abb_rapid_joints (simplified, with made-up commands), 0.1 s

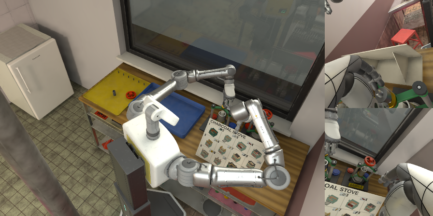R joints 81 65 -39 116 -104 102 -117, 533 -180 1254, 0 0 -100, 100 0 0, 104, tips 9 -10 133, 25 112 135, 6 113 135, -11 113 131. L joints 82 33 -58 53 116 -94 -80, 729 112 1065, 0 2 -100, 48 88 2, 33, tips 14 -25 134, 26 -74 135, 7 -75 135, -11 -45 62. Torso joints 772. Base. Camera -354 -675 2407, 39 55 -74, 82 -58 -1
T_ROB_R: MoveAbsJ [81.1,65.3,-38.7,116.4,-103.8,102.0,-116.9], v10, fine, tool0;
T_ROB_R: g_MoveTo 103.7;
T_ROB_R: Set_thumb [8.8,-10.0,133.1];
T_ROB_R: Set_index [24.9,112.3,134.9];
T_ROB_R: Set_middle [6.5,112.7,135.3];
T_ROB_R: Set_ring [-11.3,113.1,131.3];
T_ROB_L: MoveAbsJ [82.0,32.8,-58.0,53.1,115.6,-93.7,-80.1], v10, fine, tool0;
T_ROB_L: g_MoveTo 33.2;
T_ROB_L: Set_thumb [14.4,-24.9,133.7];
T_ROB_L: Set_index [25.5,-73.8,135.3];
T_ROB_L: Set_middle [7.1,-74.8,135.1];
T_ROB_L: Set_ring [-11.2,-44.7,61.6];
Set_torso [772.3];
Set_base [0.0,0.0,0.0];

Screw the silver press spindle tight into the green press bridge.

T_ROB_R: MoveAbsJ [81.2,65.4,-38.7,116.4,-103.7,102.1,-116.9], v10, fine, tool0;
T_ROB_R: Set_thumb [8.8,-9.9,133.1];
T_ROB_R: Set_middle [6.5,112.7,135.4];
T_ROB_R: Set_ring [-11.4,113.0,131.4];
T_ROB_L: MoveAbsJ [77.9,43.1,-60.1,73.2,112.0,-73.6,-50.9], v1000, fine, tool0;
T_ROB_L: g_MoveTo 31.6;
T_ROB_L: Set_thumb [14.6,-27.0,133.4];
T_ROB_L: Set_index [25.5,-73.6,135.3];
T_ROB_L: Set_middle [7.1,-74.9,135.1];
T_ROB_L: Set_ring [-11.2,-45.2,61.1];
Set_base [0.1,0.0,0.0];
